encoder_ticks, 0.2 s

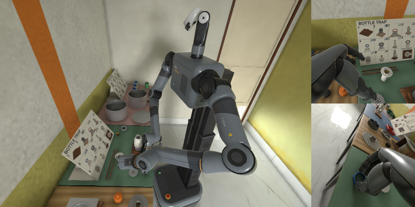R joints 23 13 -87 68 0 -24 41, 355 113 20, 0 0 -100, 50 86 0, 26, tips 17 25 123, 25 68 125, 6 68 124, -13 40 66. L joints 13 68 -55 114 41 -17 61, 482 160 238, -9 -56 -82, -99 15 1, 58, tips 17 5 123, 28 -97 125, 6 -44 75, -13 -40 67. Torso joints 878. Base. Camera 501 663 930, -28 -79 -54, -95 30 4
2311,2201,1059,2818,2045,1773,2511,26,17,25,123,25,68,125,6,68,124,-13,40,66,2197,2817,1425,3342,2509,1854,2746,58,17,5,123,28,-97,125,6,-44,75,-13,-40,67,878,0,0,2048

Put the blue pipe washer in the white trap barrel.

2310,2202,1059,2819,2044,1774,2510,15,17,30,123,25,63,125,6,64,124,-13,40,66,2197,2817,1425,3342,2510,1854,2746,58,16,5,123,29,-97,124,6,-44,74,-13,-40,67,878,0,0,2048
